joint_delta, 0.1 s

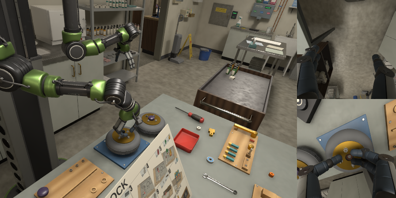R joints -29 13 78 27 -60 136, 519 67 94, 0 0 -100, -41 -91 0, 18, tips 0 -18 130, 12 17 131, -12 17 131. L joints 63 -8 118 -43 -111 -86, 166 550 193, 4 13 -99, -98 17 -1, 126, tips 0 75 145, 12 -74 147, -12 -74 147. Torso joints 845. Base. Camera 837 -486 648, -35 79 -50, 88 46 12

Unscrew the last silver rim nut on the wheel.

R499498500499504499501t500500500i500500500m500500500 L500500499500500500500 B500500500
